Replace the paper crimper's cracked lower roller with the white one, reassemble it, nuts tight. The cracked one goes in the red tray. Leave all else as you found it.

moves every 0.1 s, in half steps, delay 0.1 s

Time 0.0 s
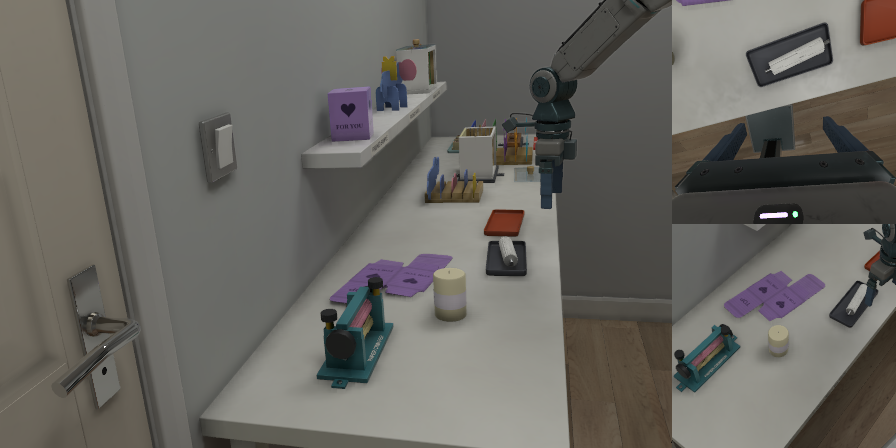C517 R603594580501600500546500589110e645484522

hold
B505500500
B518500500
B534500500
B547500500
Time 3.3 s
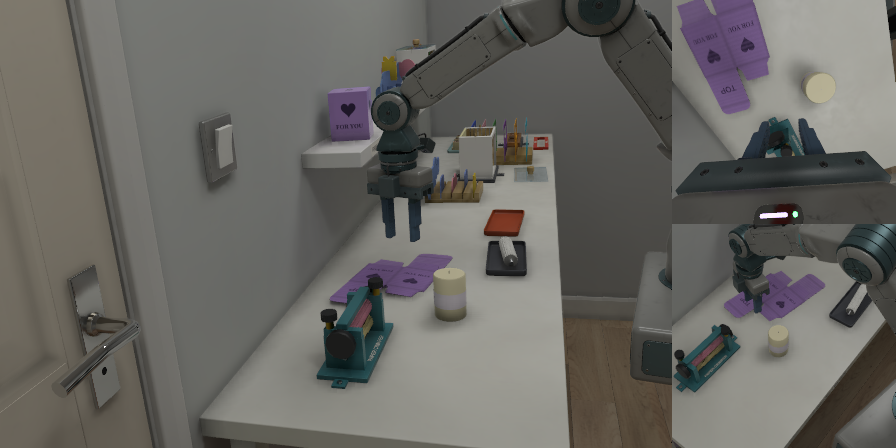C517 R520593536501600500575500434041e595495509

R427500432497564501500
R436500442498556499500
R455500460500540500500
R471500474499524502500
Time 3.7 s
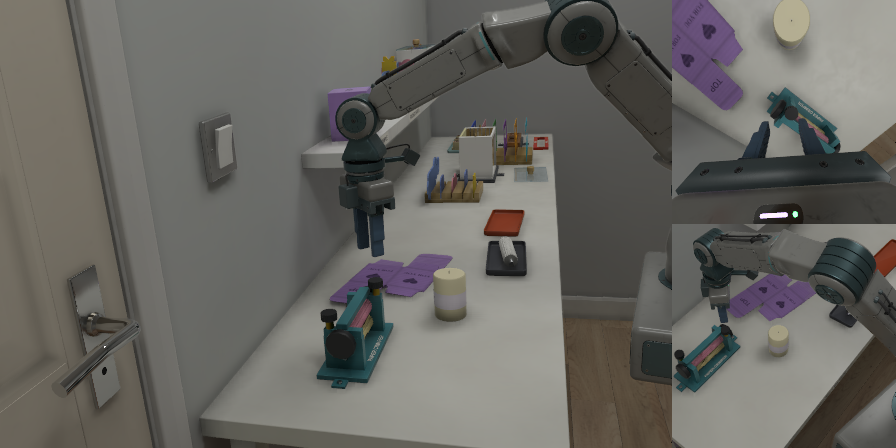C517 R505593523501600500540500408041e586504500

R487500489499512502500
hold
hold
hold
hold
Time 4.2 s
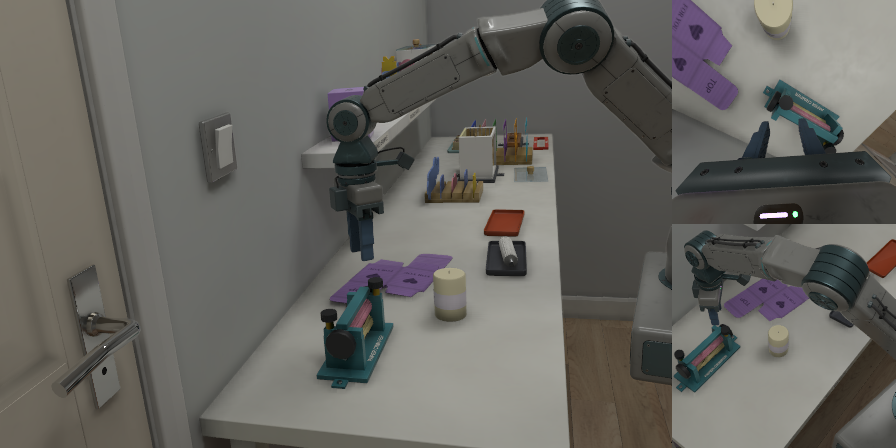C517 R503593520500600500533500406041e583506498

hold
R502504501500502500500
R506512500500508500500
R513524500500514500500
R517534500500520500500e500504483
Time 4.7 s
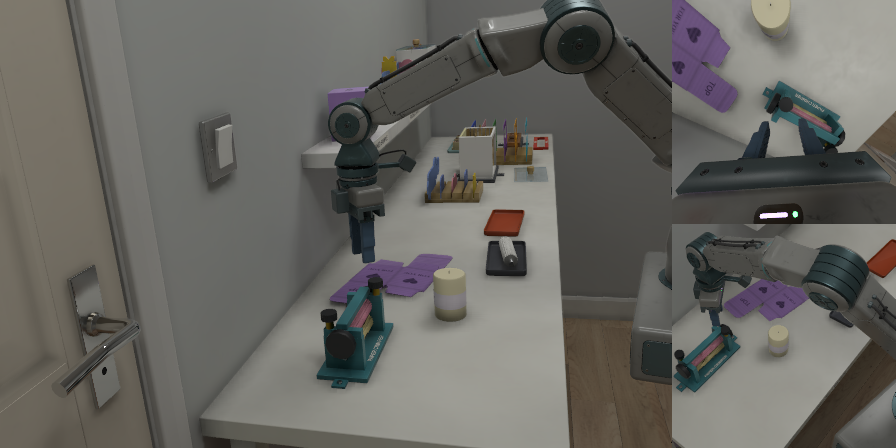C517 R503595521500600500529500404041e583506498

R519542501500526500500
R517546500500530500500
R510542502500530500500
R506534502500526500500
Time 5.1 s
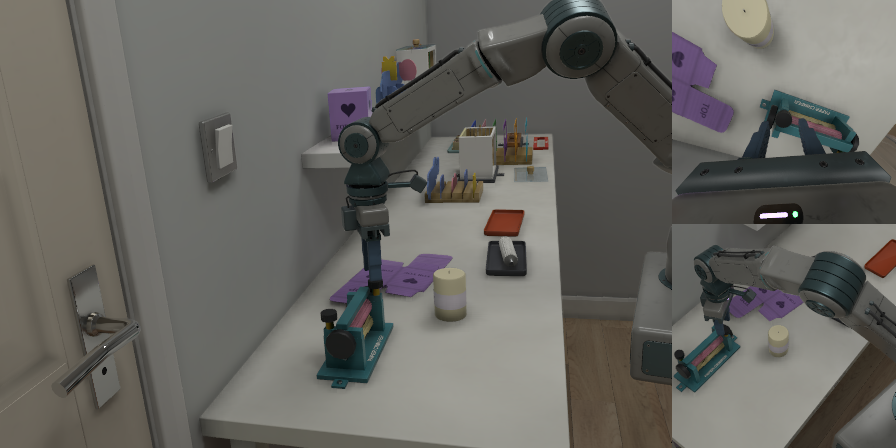C517 R507604521500600500511500401041e583507495

R503522499500518500500
R503512499500510500500
R502504501
hold
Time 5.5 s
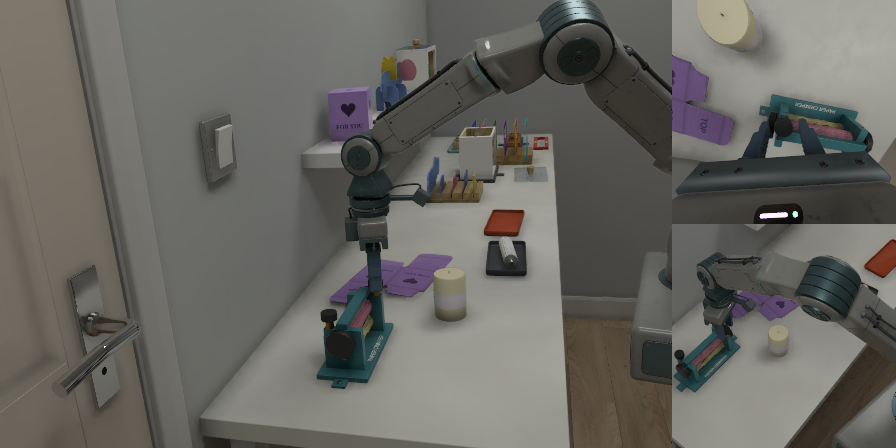C517 R508608521500600500499500400041e581509493

hold
R500500500500500500460
hold
hold
hold
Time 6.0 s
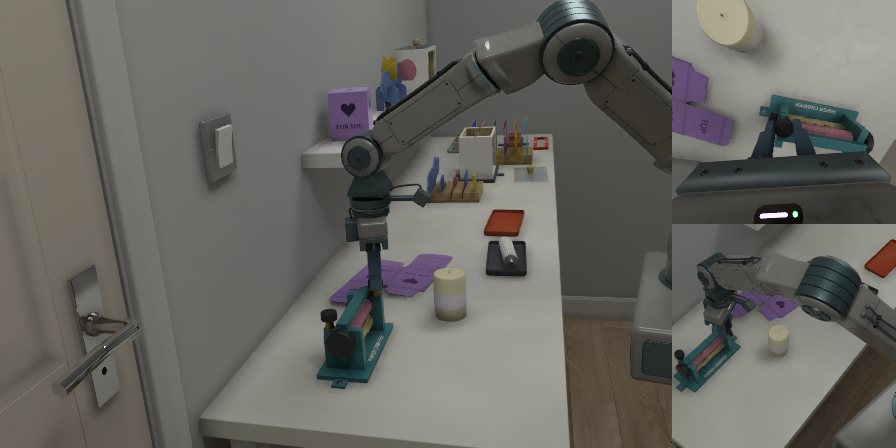C517 R508608521500600500499500400024e581509493

hold
hold
R500500500500488500500
R500500500500472500500
R500500500500448500500
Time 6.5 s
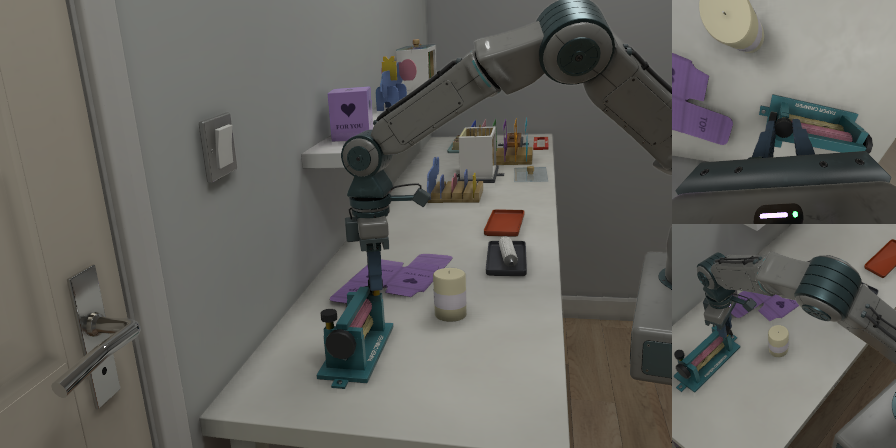C517 R508608521500600500505500400024e581509493

R500500500502428501500
R500500500502410501500
R499500502502396501500
R499500502502390501500
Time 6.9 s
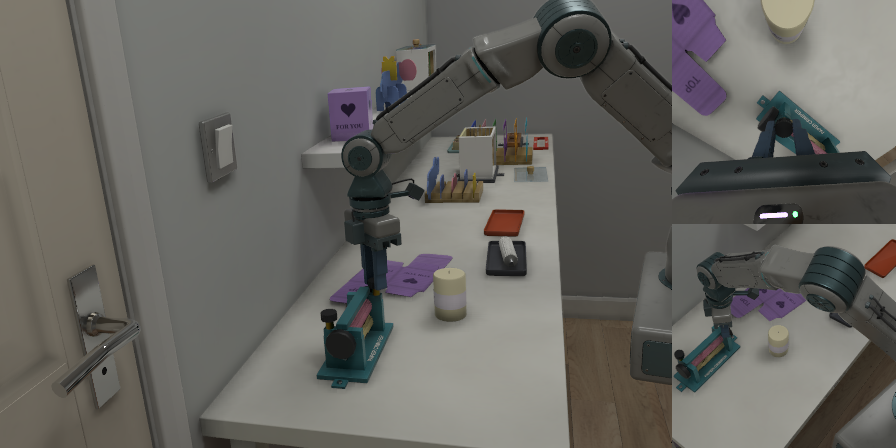C517 R508608521500600500555500417024e582508498

R499500502502388501500
R499500502502388501500
R499498502502388501500
R499498502501388503500
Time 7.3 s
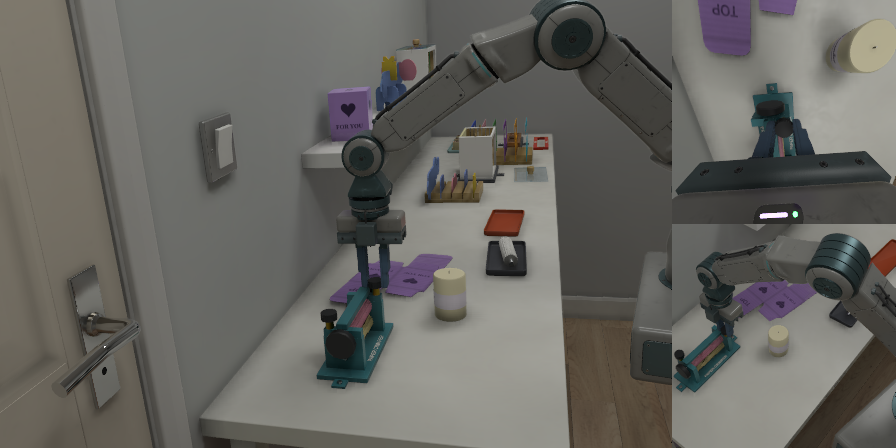C517 R508608521501600499598499482024e582506505

R499498502501390503500
R499498502501390503500
R499498502501388503500
R499498502501388503500
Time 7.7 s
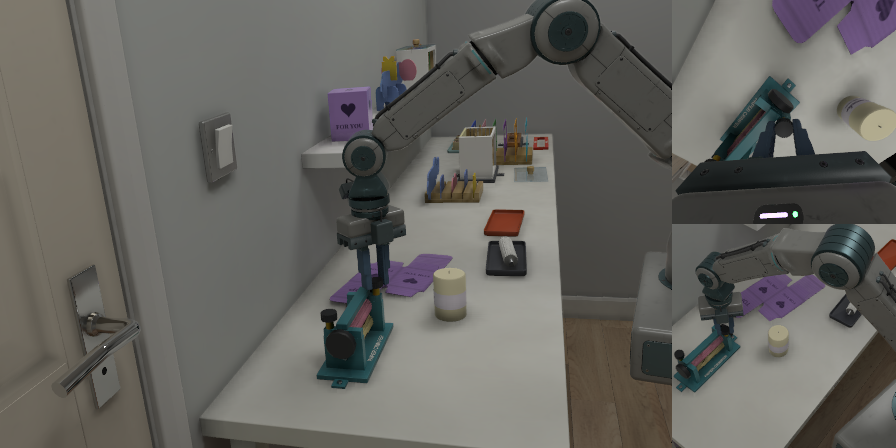C517 R508608521501600500582499557024e583505511

R499498502501388503500
R499498502501388503500
R499498502501388503500
R499498502501390503500
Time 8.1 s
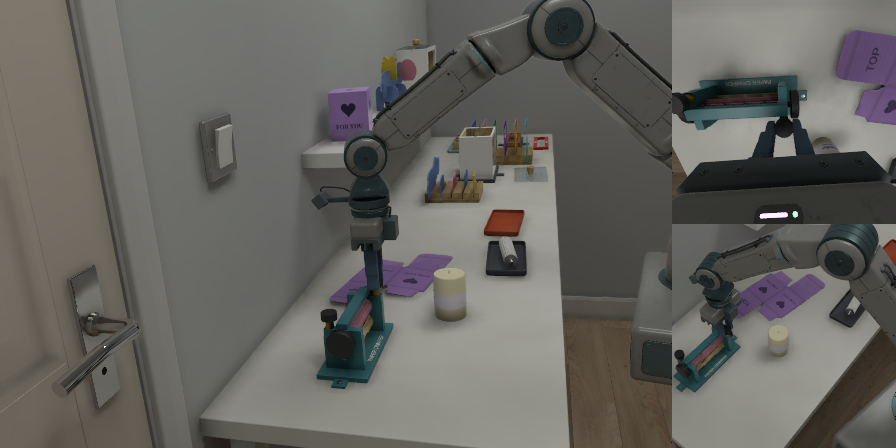C517 R508608520501600500516500599024e583505518

R499498502501390503500
R499498502499388502500
R499498502499388502500
R499498502499388502500
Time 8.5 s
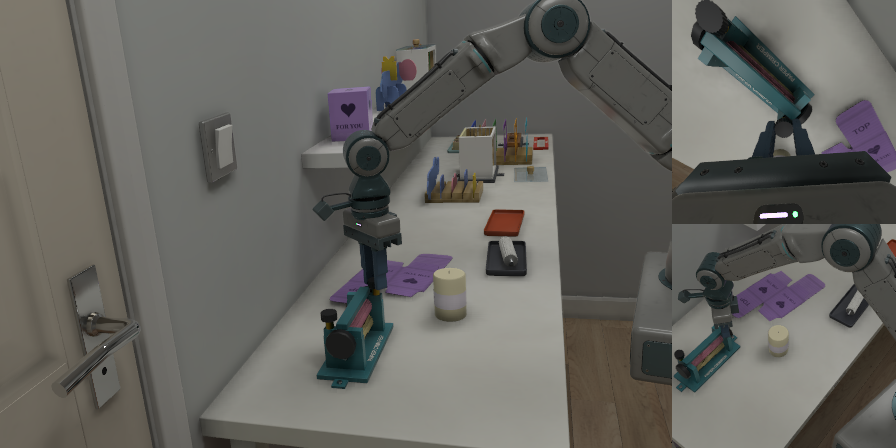C517 R508608520501600500441500581024e584505524

R499498502499388502500
R499498502499388502500
R499498502500388500500
R499498502500388500500
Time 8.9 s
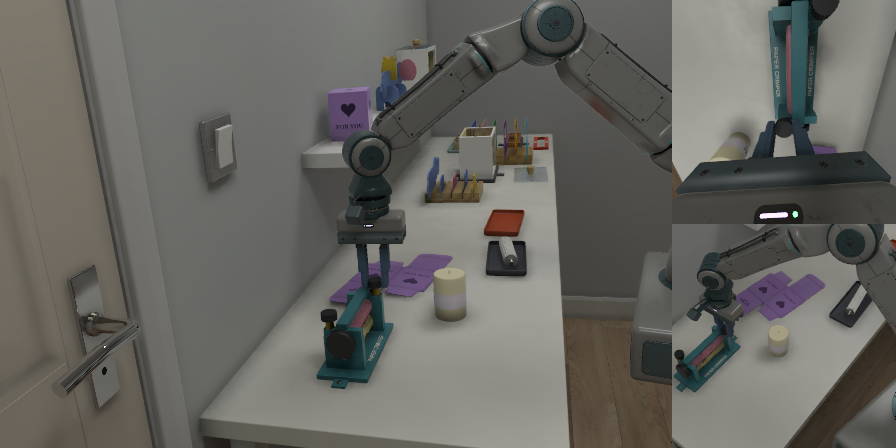C517 R508608520500600500401500514024e584507531

R499498502500388500500
R499498502500388500500
R499498502500390500500
R499498502500390500500
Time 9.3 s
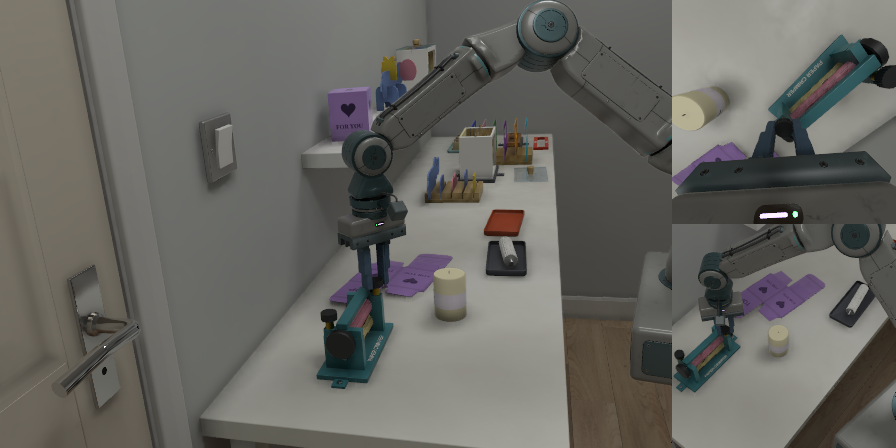C517 R508608520500600500421500439024e584509538

R499498502500392500500
R499498502502410501500
R499498502502434501500
R499498502502464501500
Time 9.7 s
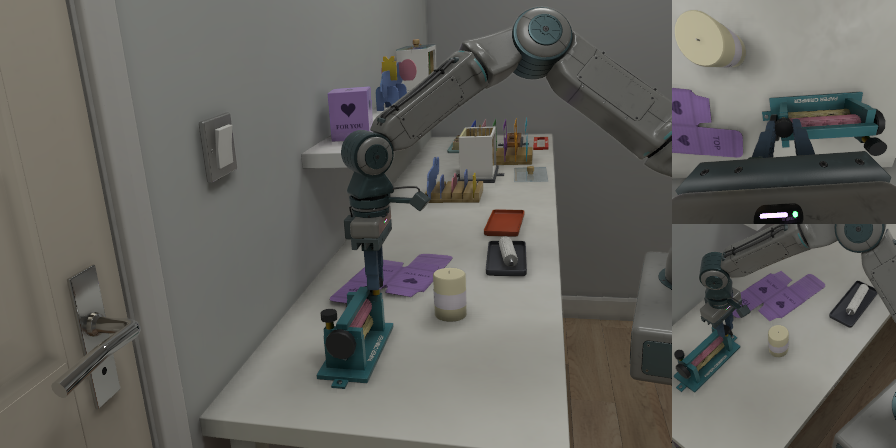C517 R508608520500600500478500402024e584512545

hold
hold
R500500500500500500500
hold
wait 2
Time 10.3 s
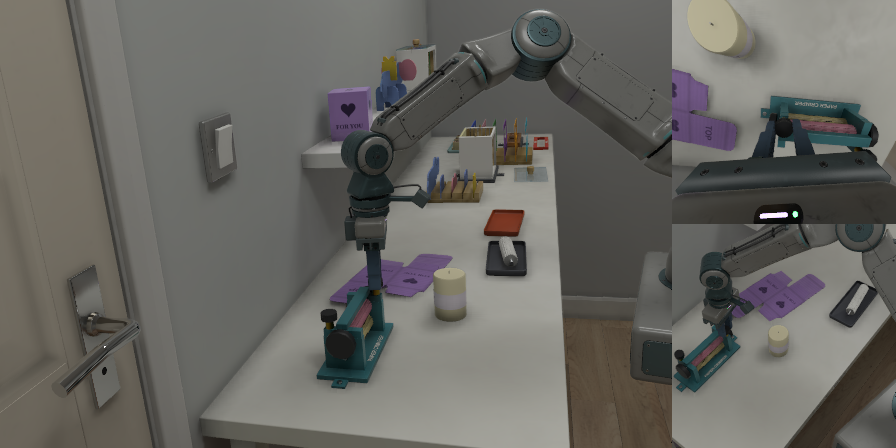C517 R508608520500600500489500401024e584513546

R500500500500500500500
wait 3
R500500500500502500511
R499500502500506500500
R501500503500514500500
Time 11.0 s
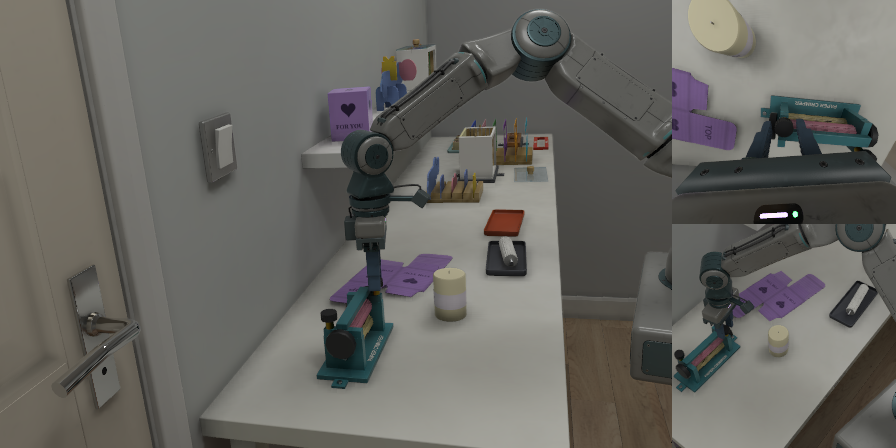C517 R507608520500600500489500401035e584513546

R502500501500532500500
R501500498500552500500
R501500498500578500500
R500500500500600500500
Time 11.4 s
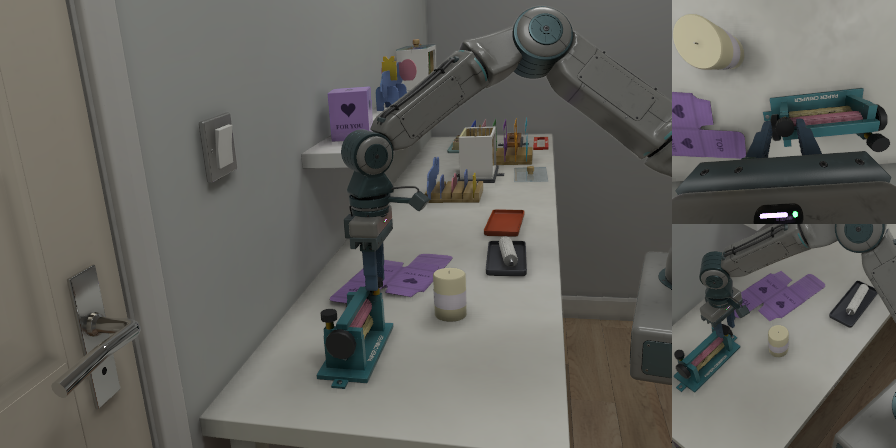C517 R507608521500600500463500407035e584512544

R501498498500610500500
R501500498500614500500
R500500500500614500500
R502500501500614500500
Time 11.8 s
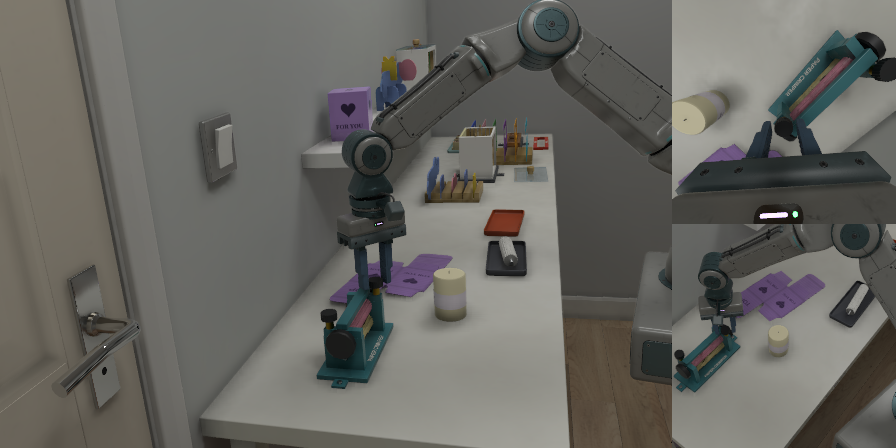C517 R507608520500600500408500461035e584509537

R500500500499614502500
R500500500499614502500
R500500500498614499500
R500498500498614499500
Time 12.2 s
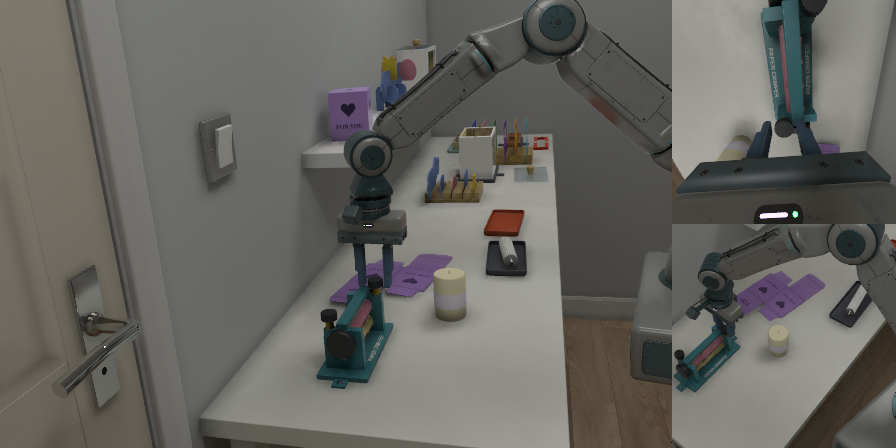C517 R508608521500600500408500540035e584506530

R500500500500614500500
R500500500500612500500
R500500500500612500500
R500500500500614500500
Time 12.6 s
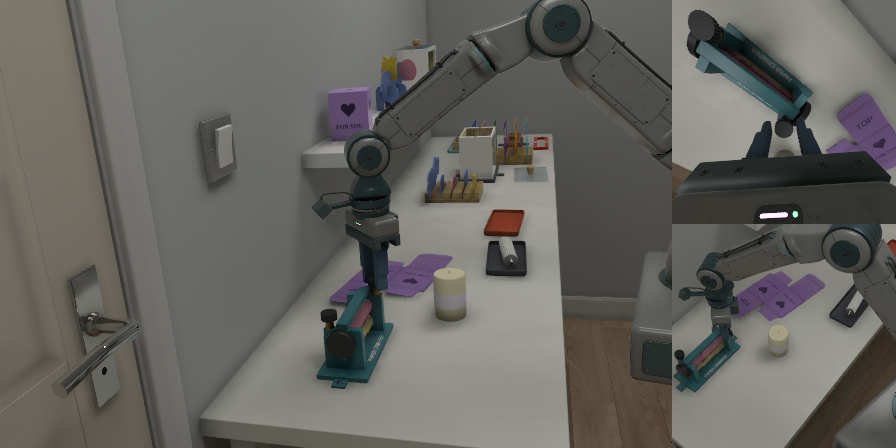C517 R507608521500600500466500594035e584505523

R502500501499614502500
R500500500499614502500
R502500501498614499500
R500500500498614499500
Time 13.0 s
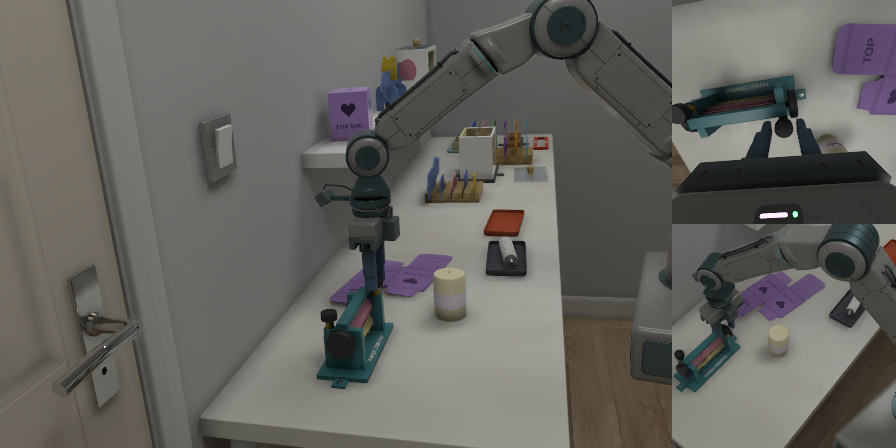C517 R508608521500600501545500589035e584504517

R500500500500614500500
R500500500500614500500
R500500500500614500500
R500500500499614502500
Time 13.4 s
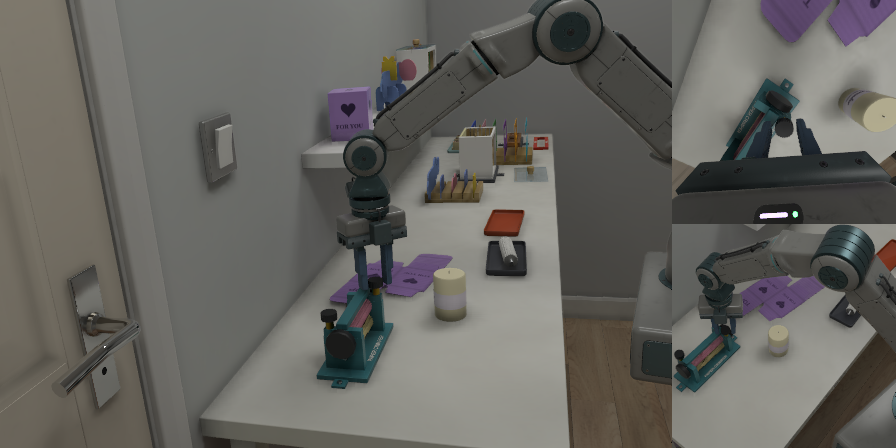C517 R508608521500600500596500529035e583505510

R500500500499614502500
R502500501498612499500
R500502500498612499500
R500500500500614500500
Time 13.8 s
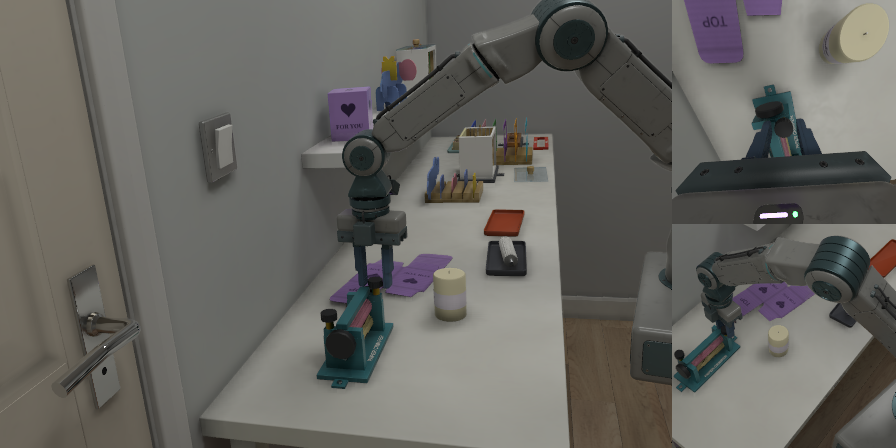C517 R508608521500600500587500450035e583506503

R500500500500614500500
R500500500500610500500
R500500500500592500500
R500500500500568500465
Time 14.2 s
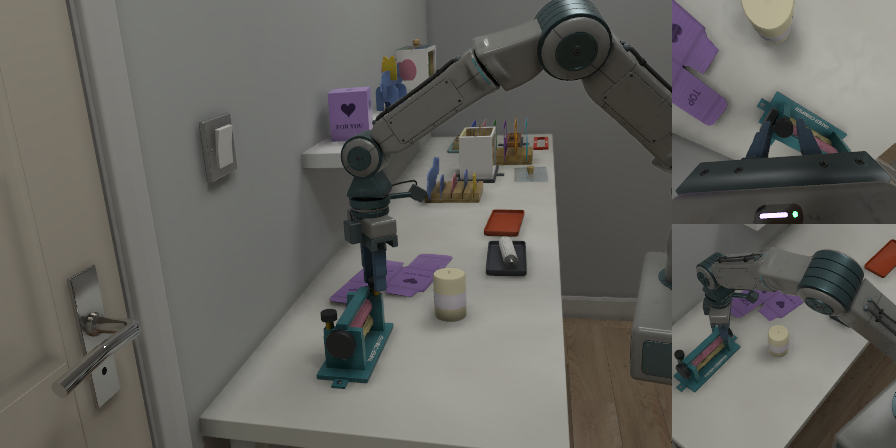C517 R507608521500600500526500403035e582508496

R502500501500540500500
R500500500500518500500
R500500500500490500500
R500500500500462500500
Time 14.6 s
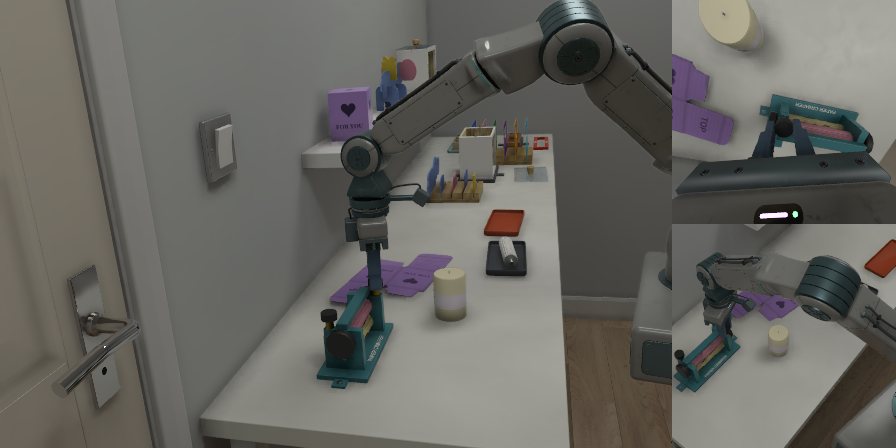C517 R507608521500600500501500400024e581509493

R500500500500426500500
R500500500500400500500
R500500500500388500500
R500500500500384500500
